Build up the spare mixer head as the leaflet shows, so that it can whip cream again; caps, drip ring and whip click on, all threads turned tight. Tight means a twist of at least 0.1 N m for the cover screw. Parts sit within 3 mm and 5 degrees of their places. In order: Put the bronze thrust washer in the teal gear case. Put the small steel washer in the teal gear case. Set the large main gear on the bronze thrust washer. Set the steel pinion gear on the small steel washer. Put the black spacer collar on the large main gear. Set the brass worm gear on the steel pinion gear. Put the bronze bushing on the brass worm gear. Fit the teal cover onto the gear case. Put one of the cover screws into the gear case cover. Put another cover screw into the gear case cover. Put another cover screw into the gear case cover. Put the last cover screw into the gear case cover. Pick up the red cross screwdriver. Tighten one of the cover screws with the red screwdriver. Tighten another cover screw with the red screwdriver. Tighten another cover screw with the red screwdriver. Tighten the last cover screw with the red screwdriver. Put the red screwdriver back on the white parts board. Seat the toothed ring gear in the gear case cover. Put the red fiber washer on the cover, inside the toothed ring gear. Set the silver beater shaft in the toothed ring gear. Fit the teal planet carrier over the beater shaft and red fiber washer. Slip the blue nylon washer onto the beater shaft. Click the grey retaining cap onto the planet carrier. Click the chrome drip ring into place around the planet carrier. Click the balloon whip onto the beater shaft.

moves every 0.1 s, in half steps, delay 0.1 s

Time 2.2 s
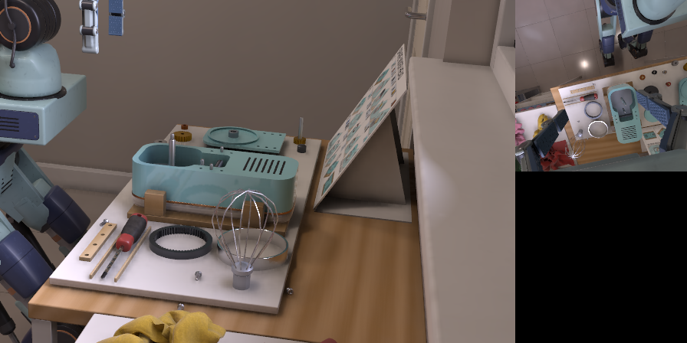C521 R439579600501600500511500599138e379495662

hold
B499498500
B497491500
B494483500
B491476500
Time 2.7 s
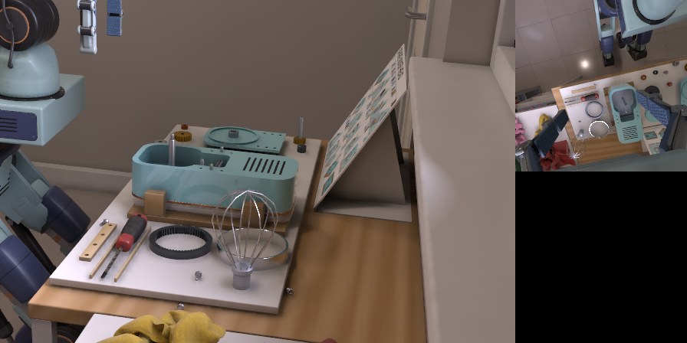C521 R438579597501600499511501599138e379495661

B489472501
B489471501
B490473500
B492478500
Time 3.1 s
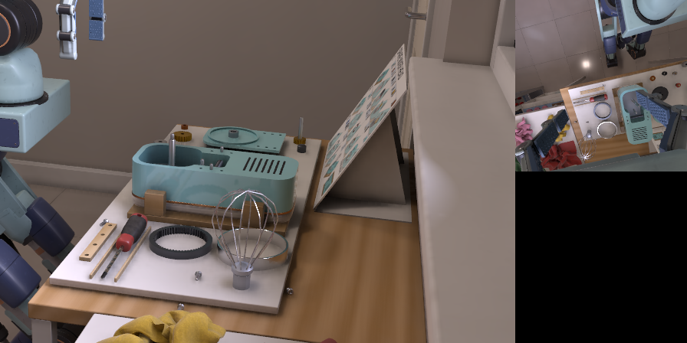C521 R432579586501600500511500599138e373495650

B495485500
hold
hold
hold
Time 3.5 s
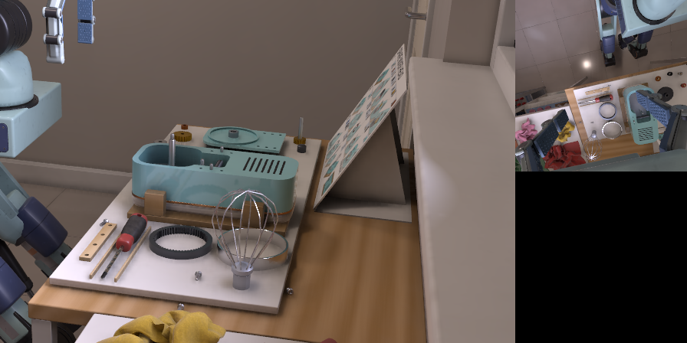C521 R429579580501600500511500599138e370495643

hold
hold
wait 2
R500502500e502492500
Re504484499
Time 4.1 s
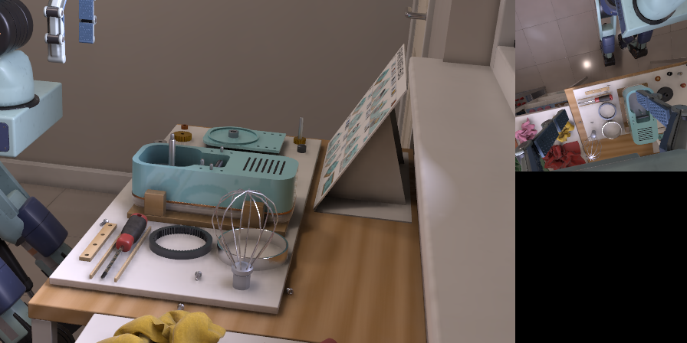C521 R429579581501600500511500599138e370495644

Re506476499
Re508470498
Re508464498
Re509462496
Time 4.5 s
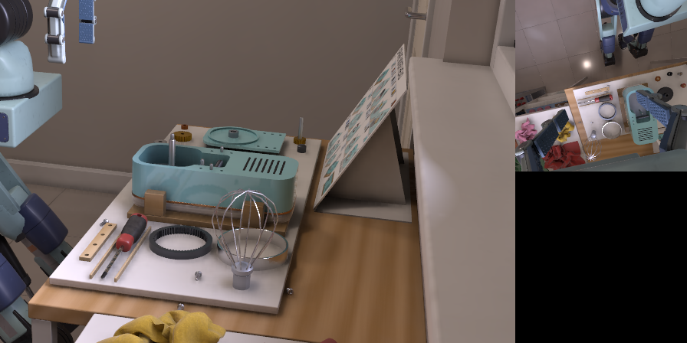C521 R429579581501600500511500599138e371491643

Re512460497
Re512462497
R498500500e512466497
Re510472498
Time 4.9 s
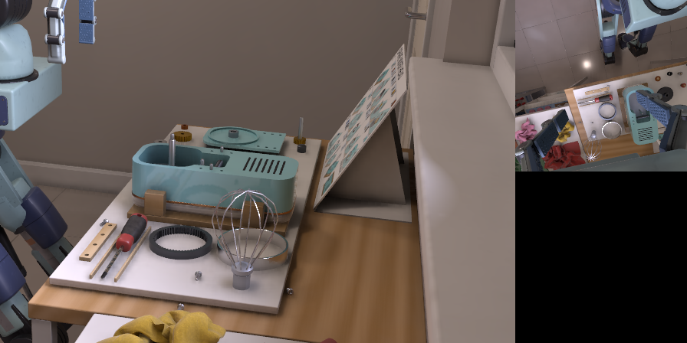C521 R429580581501600500511500599138e374482643

R500498498
Re504490499
R500498500
hold
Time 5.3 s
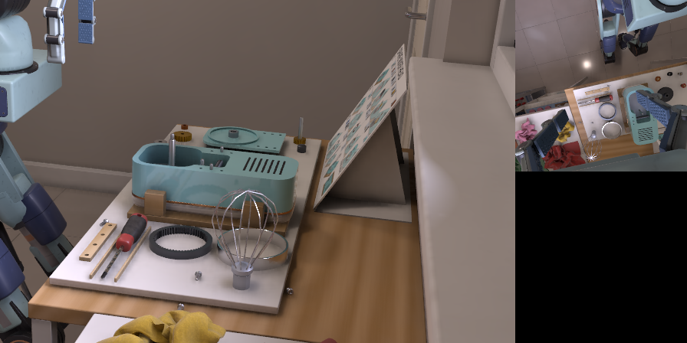C521 R429579581501600500511500599138e376478642

hold
hold
R509514514
R522530532
R534546550
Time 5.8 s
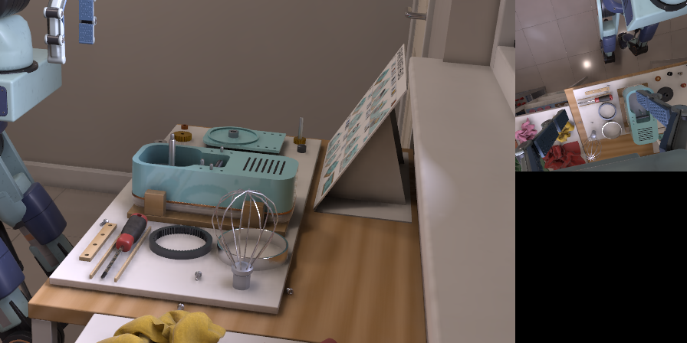C521 R430580582501600500511500599138e376478642

R540556561
R544564568
R545566572500500500460
R543564572500500500460
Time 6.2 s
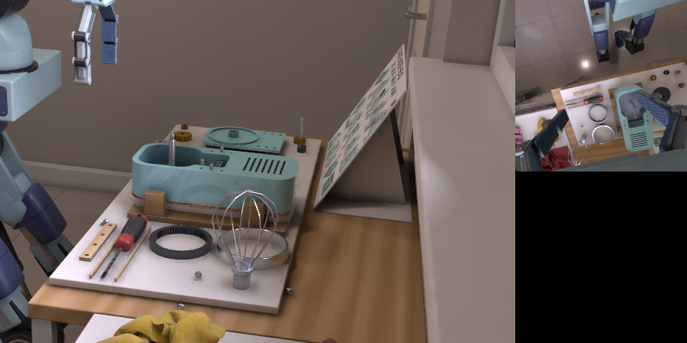C521 R438592595500600499511500599138e380478642

R539560573502500498460
R533558581502502498460
R526554586500502498460
R520550590500502498460
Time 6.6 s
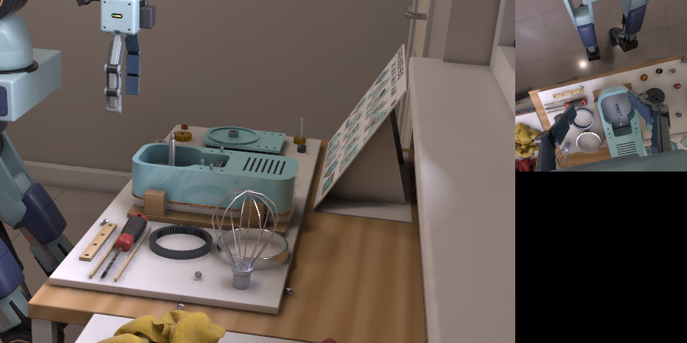C521 R447606611500600499511501599104e390478643

R518550590502502500460
R520550590502502500471
R520550590
R520554590
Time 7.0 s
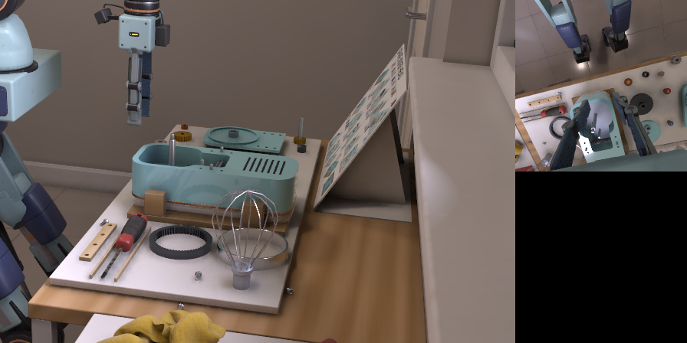C521 R451618631500600499513501599046e399480646

R517558584502502500500
R515568568
R511572549
R507562529
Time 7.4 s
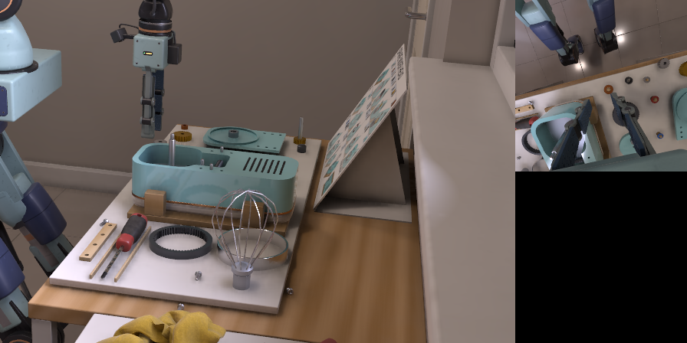C521 R455631649499600499514501599046e414484653

R503546514
R501522504
R500506500
hold
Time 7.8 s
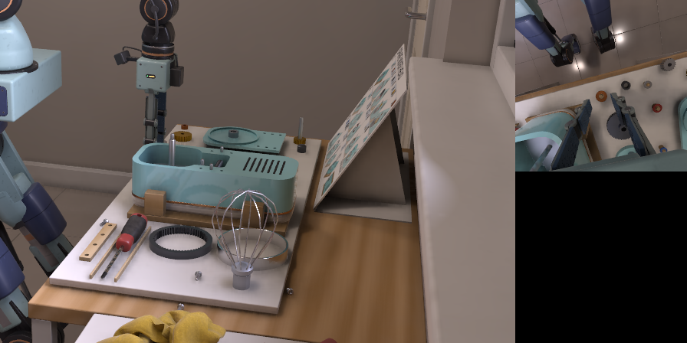C521 R455641653499600499514501599046e424490655

hold
R502514500
R502530500
R502534498500502500500
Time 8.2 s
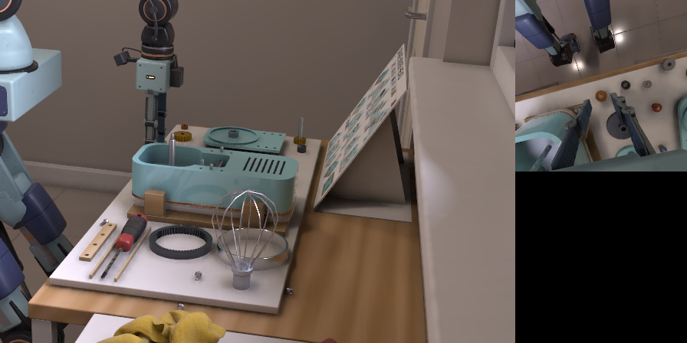C521 R455642653500600500514500599045e426491655

R500530500
R500526500
R500522500
hold
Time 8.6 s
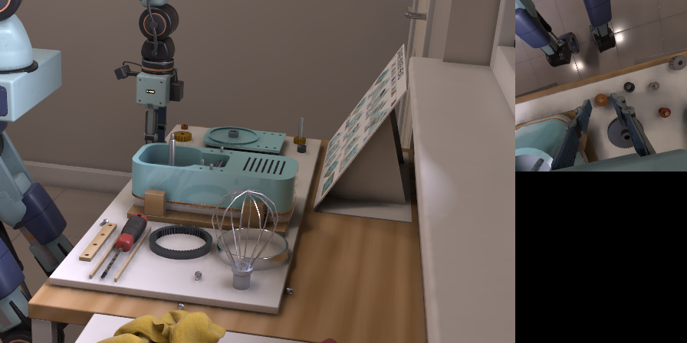C521 R456649653500600500515500599046e433495654

hold
R500500500
R500500500500500500479
hold
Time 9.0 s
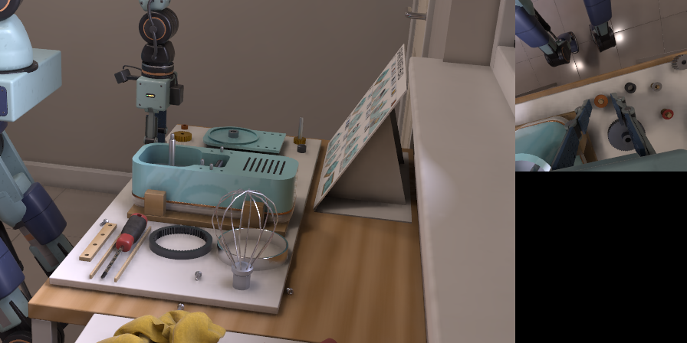C521 R456650653500600500515500599046e434496654

hold
hold
hold
hold
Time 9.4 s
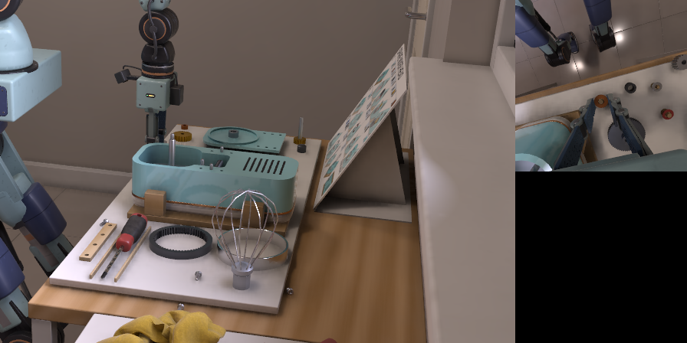C521 R456650653500600500515500599029e434496654

R500500500500500500494
hold
hold
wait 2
R500482498
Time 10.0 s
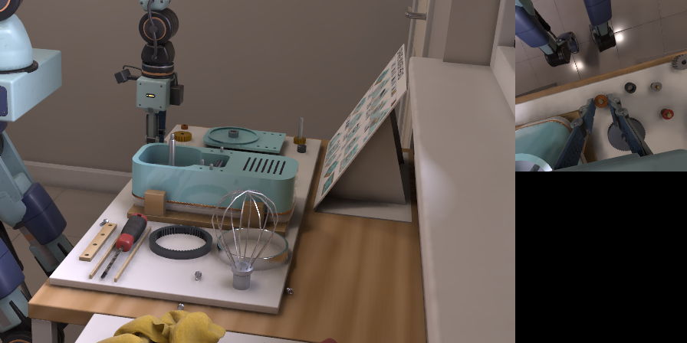C521 R456650653500600500515500599029e434496654

R501460494
R504442483
R510434471
R514424462
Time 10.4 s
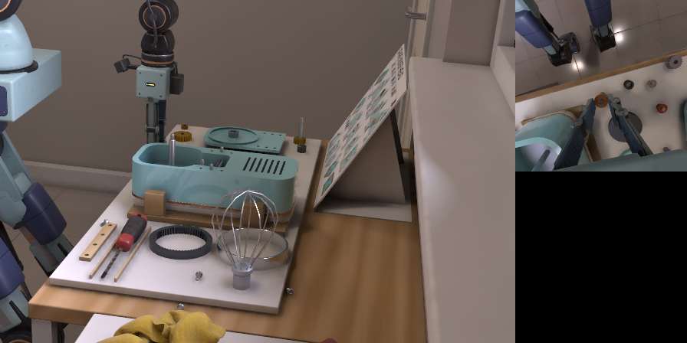C521 R456643651500600500515500599029e427491653

R515418456
R516420445500500500500
R521428438
R523436429
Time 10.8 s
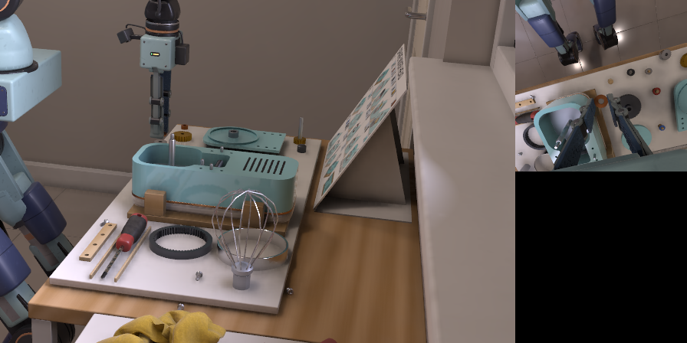C521 R459625641501600500515500599029e411483649

R526446422
R527466418
R526488422
R519502440
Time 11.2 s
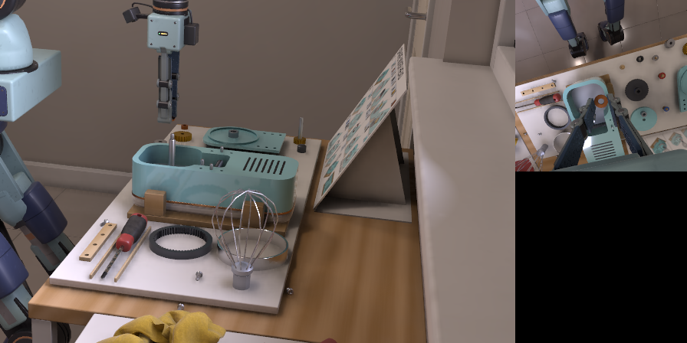C521 R465614625500600500515500599029e407482644

R511506459e525508494
R505504478e515504501
hold
hold
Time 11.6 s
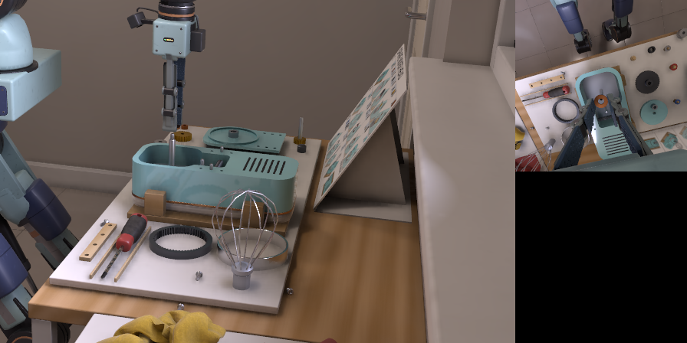C521 R468614615500600500515500599029e412483642

hold
hold
R500502500
R500506500
R500510500
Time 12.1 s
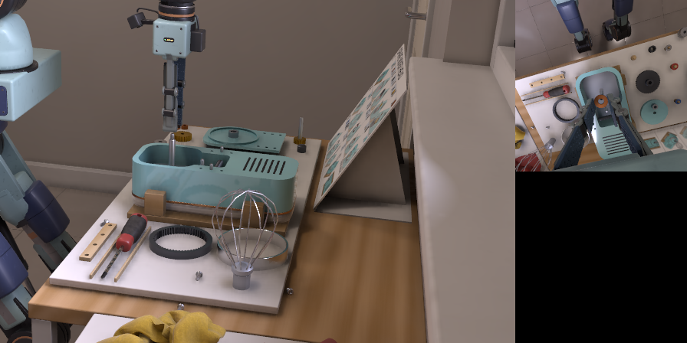C521 R468614615500600500515500599029e412483642

R500510502
R500510502
R500512500
R500512500
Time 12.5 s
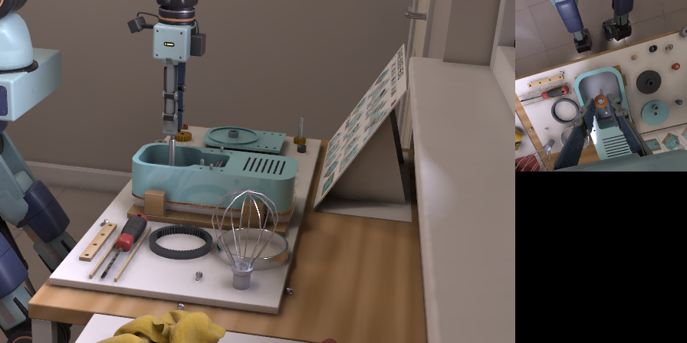C521 R468617616500600500515500599029e414484642

R500510500
R500510500
R500510500
R500510500
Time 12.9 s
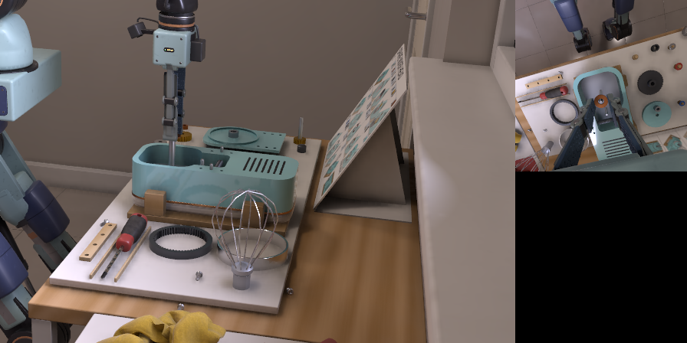C521 R468619616500600500515500599029e416485642

R498510500
R498508500
R500504500
hold
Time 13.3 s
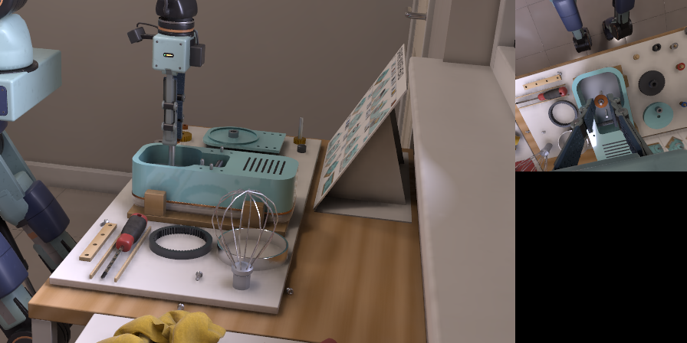C521 R468621616500600500515500599029e417486641

hold
hold
R500514500
R500530500
R500538500
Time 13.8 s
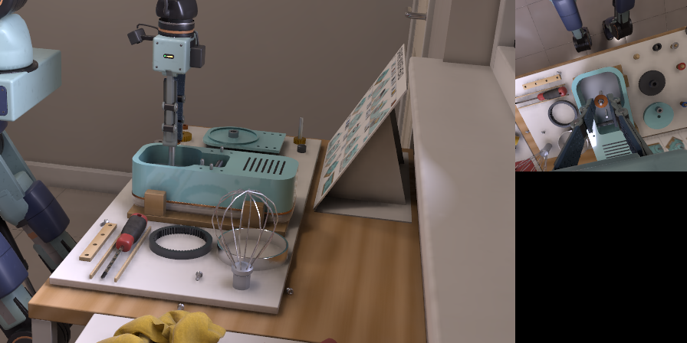C521 R468622616500600500515500599029e418486641

R500538500
R500538500
R500538500
R500534500
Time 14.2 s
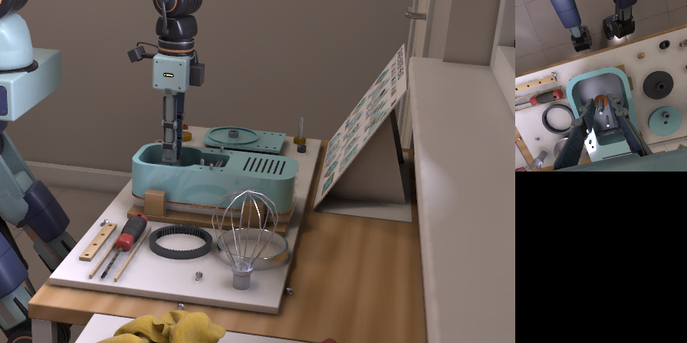C521 R468631616500600500515500599029e425490640

R498528500500500500510
R500514500500500500509
R500504500
hold
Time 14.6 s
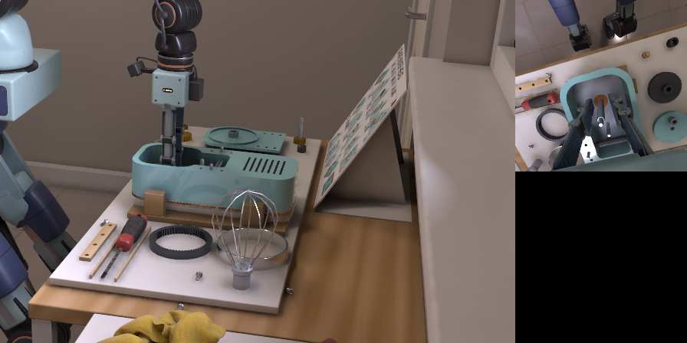C521 R468637616500600500515500599039e429493638

R500496500
R500478500
R500454500
R500434500
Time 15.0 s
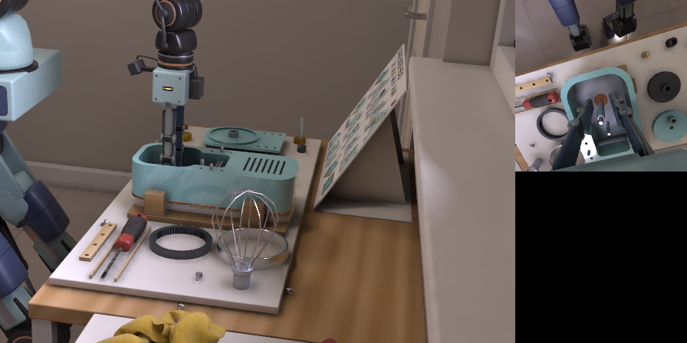C521 R468635616500600500515500599038e427491638

R500424502
R499424515
R497434533500500500497
R494458563
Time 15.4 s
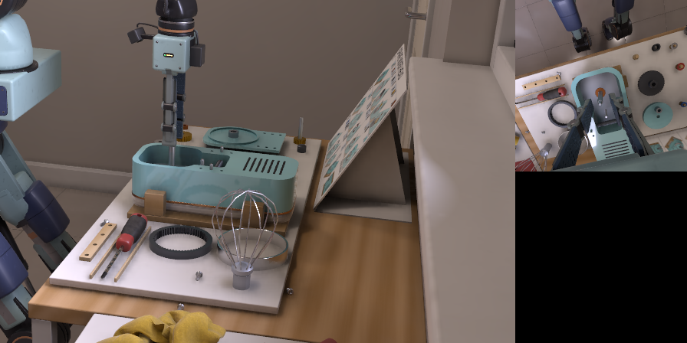C521 R468619617500600500515500599038e415485642

R491488586
R491516596500500502500
R490538592
R490546590
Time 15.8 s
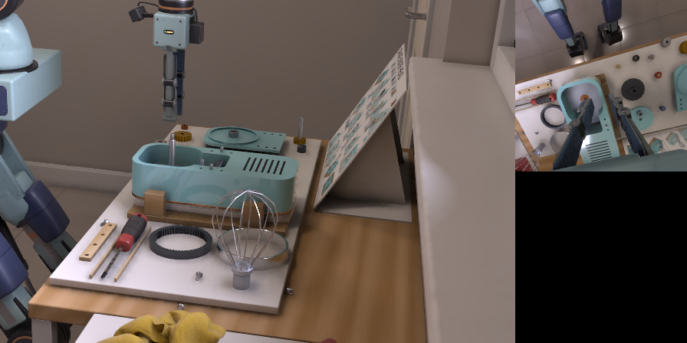C521 R466615634500600499515501599035e408482647

R490548590
R490548590
R492546590
R490546592
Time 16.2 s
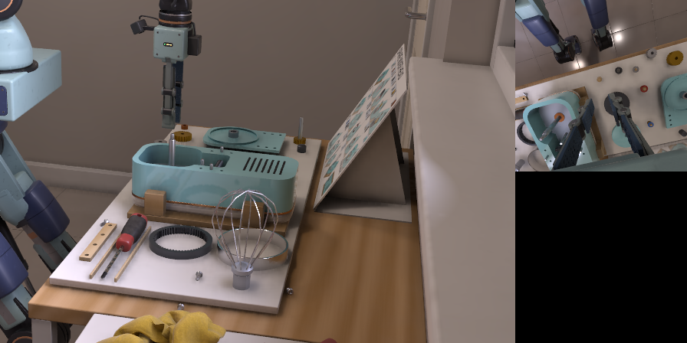C521 R464626653500600499515501599035e414484654

R490546590
R489546587
R491542578
R493532561
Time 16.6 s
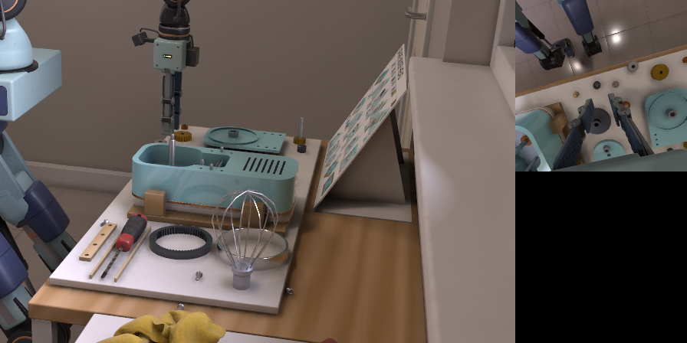C521 R461636673500600499515501599035e421489665

R497520542
R498508519
R499502504
R500500500
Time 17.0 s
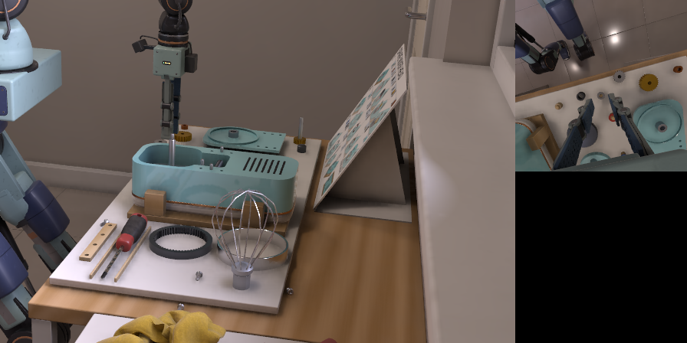C521 R460641683500600500515500599035e424493671

hold
R500502500
R500514498
R500528498
